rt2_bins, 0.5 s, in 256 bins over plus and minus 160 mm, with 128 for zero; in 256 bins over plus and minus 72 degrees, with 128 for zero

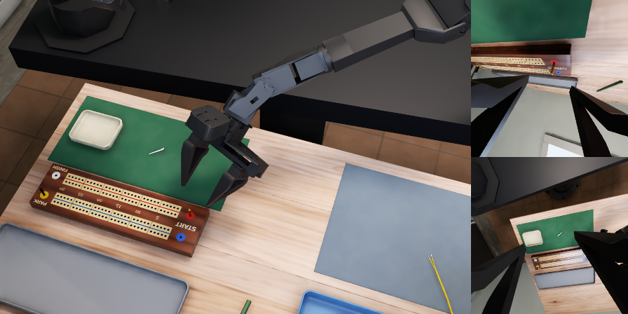R 289 -213 1116, -3 -2 -100, 4 100 -2, 66. L 475 -88 919, 68 -39 -62, 51 86 1, 56. Camera 932 112 1754, -53 -15 -83, -24 97 -3

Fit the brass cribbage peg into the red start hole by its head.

0 128 128 128 128 128 128 0 112 140 169 127 128 128 0
